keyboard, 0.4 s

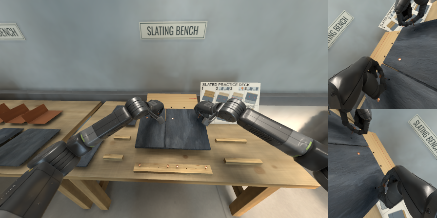R 200 387 496, 4 92 40, -50 -33 80, 0, tips 18 37 106, 19 51 108, 7 43 68, -10 41 61, -22 40 55. L -35 386 506, 1 92 40, -56 34 -76, 0, tips 18 -37 106, 20 -51 108, 7 -44 68, -10 -41 61, -22 -40 55. Base. Head 3 28. Camera 1330, 0 56 83, 100 1 0

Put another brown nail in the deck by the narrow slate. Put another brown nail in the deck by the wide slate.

R> f8 w7 L> f7 w7
